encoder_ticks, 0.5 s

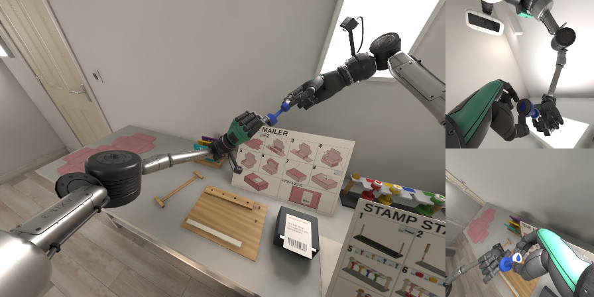R joints 89 32 -53 56 105 -86 42, 599 -118 411, -43 75 -50, 88 22 -43, 14, tips 15 30 124, 24 59 125, 6 60 125, -10 43 56, -22 42 51. L joints 79 15 -100 51 -130 -90 165, 563 -56 377, 42 -76 50, 80 5 -59, 16, tips 17 -24 107, 17 -66 108, 7 -44 69, -10 -41 61, -22 -40 55. Torso joints 299. Base. Head 9 31. Camera 121 13 571, 80 13 -58, 15 -99 -1
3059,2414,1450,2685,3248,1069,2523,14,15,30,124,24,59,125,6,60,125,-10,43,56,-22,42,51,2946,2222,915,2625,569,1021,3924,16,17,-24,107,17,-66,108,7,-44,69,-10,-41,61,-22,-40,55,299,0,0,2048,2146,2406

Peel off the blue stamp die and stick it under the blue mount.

3058,2415,1449,2688,3248,1071,2525,0,16,49,118,23,55,123,5,43,116,-10,43,56,-21,41,51,2944,2235,913,2642,566,1020,3918,14,17,-24,106,17,-64,108,7,-43,71,-10,-40,62,-21,-40,56,299,0,0,2048,2145,2406
